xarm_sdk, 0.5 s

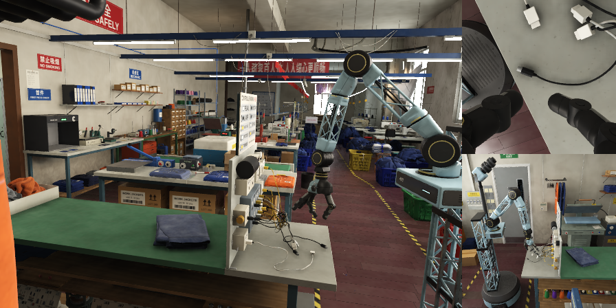R 497 -178 168, 1 10 -99, 80 -60 -6, 27, tips 0 -30 176, 30 124 157, 0 20 178, -30 124 157. Base. Camera 876 1412 702, 4 -99 -15, -100 -5 3
arm.set_servo_cartesian([496.6, -178.3, 168.1, -176.8, -4.8, 52.9])
arm.set_gripper_position(150)
arm.move_thumb(0.0, -29.9, 175.6)
arm.move_index(30.3, 124.1, 157.1)
arm.move_middle(0.0, 20.3, 177.5)
arm.move_ring(-30.3, 124.2, 157.2)
base.move(0.0, 0.0, 0.0)

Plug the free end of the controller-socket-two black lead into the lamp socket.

arm.set_servo_cartesian([486.2, -174.9, 129.6, -175.9, -1.9, 6.8])
arm.set_gripper_position(58)
arm.move_thumb(0.0, -19.7, 173.7)
arm.move_index(30.3, 121.2, 159.5)
arm.move_middle(0.0, 8.3, 174.1)
arm.move_ring(-30.3, 122.1, 159.5)
